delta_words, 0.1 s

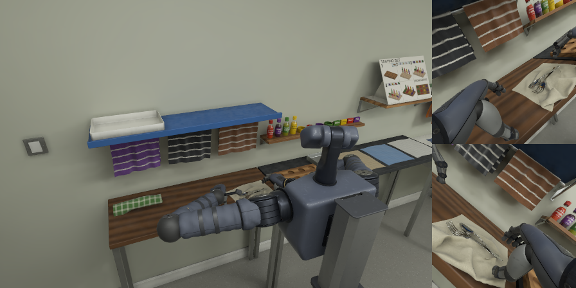R 288 900 1229, -30 86 42, -48 -52 71, 60, tips 15 10 124, 21 84 126, 3 84 126, -13 85 122, -27 87 109. L 38 883 1110, 21 91 36, 11 34 -93, 85, tips 15 3 125, 24 -97 126, 6 -97 126, -10 -40 66, -22 -39 59. Base. Camera 1816, 0 45 89, 100 1 0

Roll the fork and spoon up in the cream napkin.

R right 10 up 1 near 11 tipnear 4 ccw 1 tipright 2 open 13t500490500i500510500m501510500r500510500l500507499 L right 0t500500500i500500500m500500500r500500500l500500500 B500500500
